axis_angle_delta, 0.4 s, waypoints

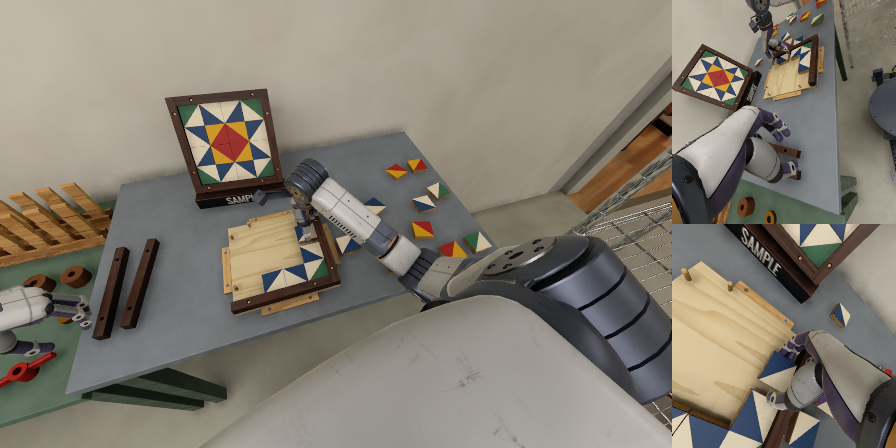R 521 -218 841, -28 9 -96, 91 -28 -29, 61, tips 15 8 124, 24 85 125, 6 85 125, -10 40 66, -21 40 58. L 480 271 961, 0 1 -100, -26 97 1, 38, tips 15 -20 125, 24 -74 125, 6 -73 125, -10 -40 66, -21 -39 59. Base. Head -35 52. Camera 113 -42 1433, 50 -35 -79, -57 -82 0

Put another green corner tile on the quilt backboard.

right position: -1.5 0.4 0.1; rotation: -0.91 -0.38 -0.14 0.1; thumb: 0.0 0.0 0.0; index: 0.0 0.0 0.0; middle: 0.0 0.0 0.0; ring: 0.0 0.0 0.0; little: 0.0 -0.1 0.1
left position: -0.1 0.0 0.1; rotation: 0.04 -0.99 -0.12 0.1; thumb: 0.0 0.0 0.0; ring: 0.0 0.0 0.0; little: 0.0 0.0 0.0
base: 0.0 0.0 0.0
head: 0.1 0.0
